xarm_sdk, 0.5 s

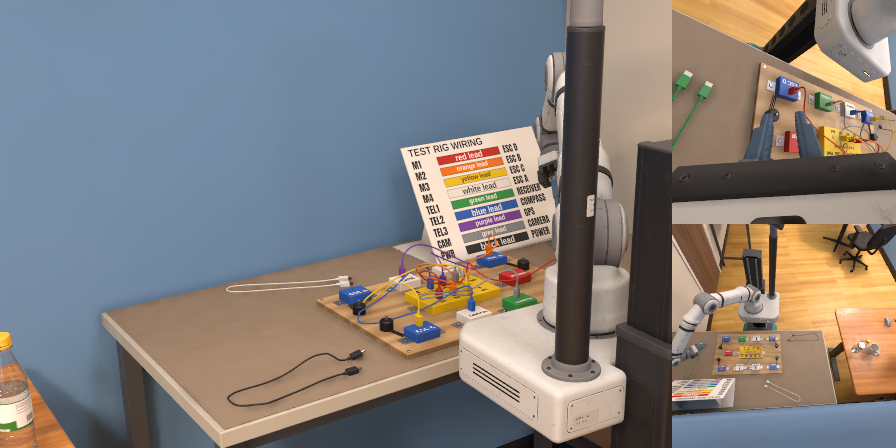R 466 -296 982, -66 37 -65, -19 76 62, 24. Base. Camera -1082 1056 1576, 85 -43 -29, -46 -89 -3
arm.set_servo_cartesian([465.7, -296.2, 982.3, 136.5, -25.8, -143.8])
arm.set_gripper_position(184)
base.move(0.0, 0.0, 0.0)

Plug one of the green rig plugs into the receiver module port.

arm.set_servo_cartesian([456.0, -366.1, 920.8, 163.3, -53.2, -173.8])
base.move(0.1, 0.0, 0.0)
